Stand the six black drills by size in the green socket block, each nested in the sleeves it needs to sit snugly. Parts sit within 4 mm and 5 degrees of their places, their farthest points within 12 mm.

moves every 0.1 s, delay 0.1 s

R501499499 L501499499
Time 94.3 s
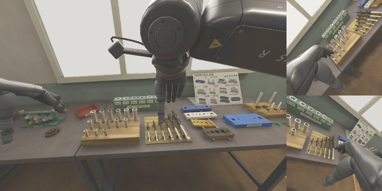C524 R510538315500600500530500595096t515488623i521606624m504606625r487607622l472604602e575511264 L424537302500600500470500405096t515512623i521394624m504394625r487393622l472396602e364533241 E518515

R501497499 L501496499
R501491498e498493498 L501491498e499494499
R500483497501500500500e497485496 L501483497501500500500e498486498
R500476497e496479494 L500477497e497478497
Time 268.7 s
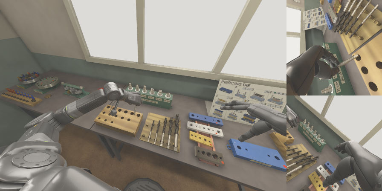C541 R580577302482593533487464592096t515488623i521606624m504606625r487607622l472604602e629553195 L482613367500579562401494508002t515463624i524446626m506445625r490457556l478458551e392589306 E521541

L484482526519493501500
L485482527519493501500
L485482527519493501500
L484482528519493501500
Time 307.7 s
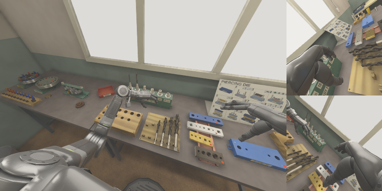C541 R580576302482592533487464592096t515488623i521606624m504606625r487607622l472604602e629553195 L510621363544590506411544491060t515492625i523416625m506417625r490459566l479461560e435621299 E521541

L510528464499521502500t500490500i500509500m500509500
L510529462499521502500t500490500i500505500m500505500
L511529461499520502500t500490500i500509500m500509500
L511529461499518502500t500491500i500510500m500505500
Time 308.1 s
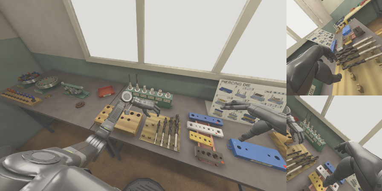C541 R580576302482592533487464592096t515488623i521606624m504606625r487607622l472604602e629553195 L514633347541591493411542516039t515479625i523425625m506426626r490459566l479461560e435623296 E521541

L509524467500514501500t500496500i500510500m500505500e506507488
L506517477500509501500t500496500i500505500m500505500
L503510487t500497500i500503500m500505500
Lt500497499m500501499
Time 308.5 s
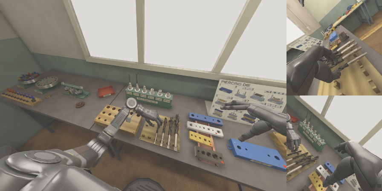C541 R580577302482592533487464592096t515488623i521606624m504606625r487607622l472604602e629553195 L517641337538592488413540529025t515473625i523434625m506433626r490459566l479461560e437626292 E521541

Lt500491498i500505499m500504499r500500498l500500499
Lt500497499i500501499m500502499r500501500l501500500
Lt500494498i500503499m500504499r500500499l500500499
Lt500504501i500498501m500500501r500500501l500500501
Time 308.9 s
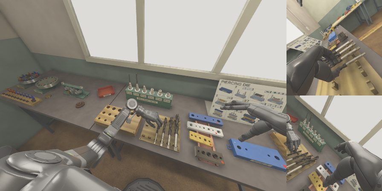C541 R580577302482592533487464592096t515488623i521606624m504606625r487607622l472604602e629553195 L517641336538591487413540529015t516467623i523437625m506436624r490460565l478461559e437626292 E521541

hold
hold
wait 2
L502506500
L504511498
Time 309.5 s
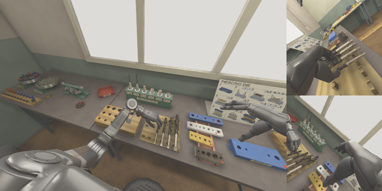C541 R580577302482592533487464592096t515488623i521606624m504606625r487607622l472604602e629553195 L517642336538591488413540529021t515471624i523435626m506435626r490460566l478461560e437626292 E521541

L505515497
L505513497t500497500i500503500m500503500
L503509498t500495500i500506500m500505500
L501504500m500506500
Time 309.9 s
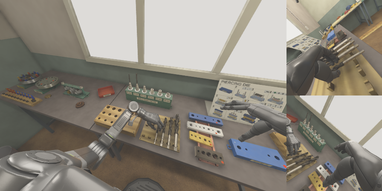C541 R580577302482592533487464592096t515488623i521606624m504606625r487607622l472604602e629553195 L520647335538591487413540529016t515469624i523438626m506437626r490460566l478461560e438627290 E521541

Lt500496500i500506500m500506500
Lt500496500i500506500m500506500
Lt500498499i500502499m500501499
Lt500493498i499503498m500503498r500500498l501500498
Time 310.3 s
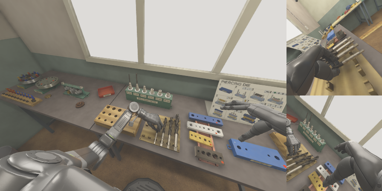C541 R580577302482592533487464592096t515488623i521606624m504606625r487607622l472604602e629553195 L520647335538591487413540529010t515467625i524442626m506442626r490460566l478461560e438627290 E521541

Lt501487495i499505497m500505496r500500497
Lt501486495i499507497m500506496l501500497
Lm500507497r500500497l501500497
L499495500t501487496i499507498r500500497
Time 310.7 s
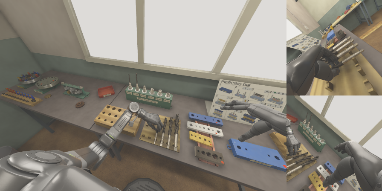C541 R580577302482592533487464592096t515488623i521606624m504606625r487607622l472604602e629553195 L520648335538592487413540529008t516465624i524442625m506442625r490460563l479461557e438627290 E521541

L499489500l501499498
L497477502503499499500r500500497l500500498
L495465506509498498500
L491457512514497497500r500499497l500500498
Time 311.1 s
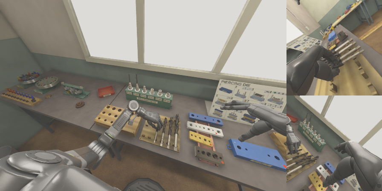C541 R580577302482592533487464592096t515488623i521606624m504606625r487607622l472604602e629553195 L519640336539592493413540529008t515466624i524442625m507442625r490460560l479461554e437626291 E521541

L488456520518497497500
L485462525519497497500
L483467529520497497500r500499498l500499498
L484471528520497497500e492494508
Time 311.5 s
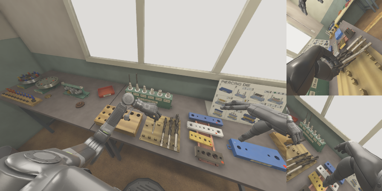C541 R580577302482592533487464592096t515488623i521606624m504606625r487607622l472604602e629553195 L514625347543589518413535535008t516466624i524442625m507442625r490459558l479460553e432623296 E521541

L485473528520497497500e494496506
L485475526520497497500r499499499l500499499
L485475526520497497500
L486476525520497497500
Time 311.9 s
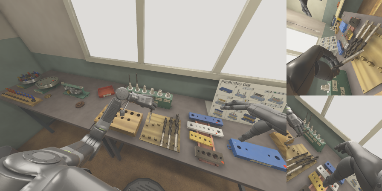C541 R580576302482592533487464592096t515488623i521606624m504606625r487607622l472604602e629553195 L509614358545578543413528541008t516466624i524442625m507442625r490458556l478459551e429621298 E521541

L486477525520496497500
L486478525520496497500
L486478525520497497500
L487478526520497497500
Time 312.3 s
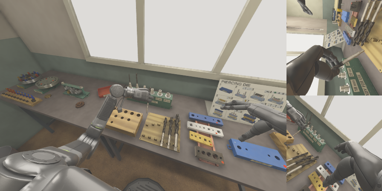C541 R580576302482592533487464592096t515488623i521606624m504606625r487607622l472604602e629553195 L503604370545561565412520543008t516466624i524442625m507442625r490458556l478459551e426620298 E521541

L487478527520497497500
L487478529520497497500
L488478530520497497500e504498504
L489478532520496497500
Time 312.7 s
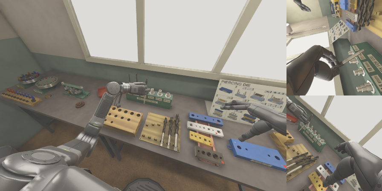C541 R580576302482592533487464592096t515488623i521606624m504606625r487607622l472604602e629553195 L499595382545539581411511544008t516466624i524442625m507442625r490458556l478459551e426619300 E521541

L490478535520496497500
L492479539520496497500
L496482544520497497500
L501488545517497497500
